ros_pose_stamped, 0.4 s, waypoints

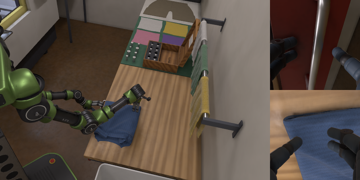R 710 -219 918, 1 1 -100, -80 -60 -1, 39, tips 0 -29 146, 12 27 146, -12 27 147. L 599 35 726, 66 -71 -23, -16 16 -97, 55, tips 0 37 146, 12 -36 147, -12 -36 146. Base. Camera -41 -929 2128, 50 50 -71, 76 -64 9
right_pose: {position: {x: 0.7100, y: -0.2187, z: 0.9178}, orientation: {x: -0.895, y: 0.446, z: -0.002, w: 0.005}}
right_gripper: {position: 0.0393}
right_thumb: {thumb_x: 0.0000, thumb_y: -0.0289, thumb_z: 0.1456}
right_index: {index_x: 0.0115, index_y: 0.0275, index_z: 0.1465}
right_middle: {middle_x: -0.0115, middle_y: 0.0274, middle_z: 0.1466}
left_pose: {position: {x: 0.5987, y: 0.0352, z: 0.7263}, orientation: {x: -0.287, y: 0.728, z: -0.579, w: 0.227}}
left_gripper: {position: 0.0553}
left_thumb: {thumb_x: 0.0000, thumb_y: 0.0367, thumb_z: 0.1457}
left_index: {index_x: 0.0115, index_y: -0.0359, index_z: 0.1467}
left_middle: {middle_x: -0.0115, middle_y: -0.0355, middle_z: 0.1464}
base: {forward: 0.0000, left: 0.0000, turn_left: 0.000}

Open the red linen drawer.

right_pose: {position: {x: 0.7097, y: -0.2177, z: 0.9176}, orientation: {x: -0.895, y: 0.447, z: -0.006, w: 0.012}}
right_gripper: {position: 0.0395}
right_thumb: {thumb_x: 0.0000, thumb_y: -0.0293, thumb_z: 0.1455}
right_index: {index_x: 0.0115, index_y: 0.0276, index_z: 0.1464}
right_middle: {middle_x: -0.0115, middle_y: 0.0275, middle_z: 0.1465}
left_pose: {position: {x: 0.5988, y: 0.0353, z: 0.7263}, orientation: {x: -0.287, y: 0.728, z: -0.579, w: 0.227}}
left_gripper: {position: 0.0405}
left_thumb: {thumb_x: 0.0000, thumb_y: 0.0287, thumb_z: 0.1457}
left_index: {index_x: 0.0115, index_y: -0.0280, index_z: 0.1467}
left_middle: {middle_x: -0.0115, middle_y: -0.0278, middle_z: 0.1464}
base: {forward: 0.0003, left: 0.0002, turn_left: 0.000}
